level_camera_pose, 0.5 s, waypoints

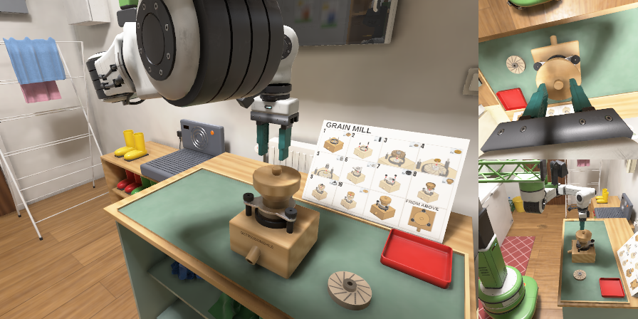R 73 222 576, 0 100 0, -79 0 61, 44. Camera 516, -1 38 92, 100 3 0
R518555394500600500421500561044

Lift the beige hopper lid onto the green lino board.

R521567397500600500420500561044
